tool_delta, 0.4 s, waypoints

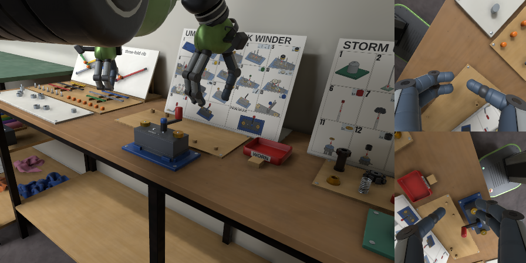R 38 136 546, 0 100 0, -81 0 -58, 55, tips 0 -36 145, 12 35 146, -12 36 147. L -252 192 786, 0 100 1, 1 -1 100, 20, tips 0 19 130, 12 -18 130, -12 -18 130. Base. Camera 302, 2 37 93, 100 -5 0

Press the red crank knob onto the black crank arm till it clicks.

done
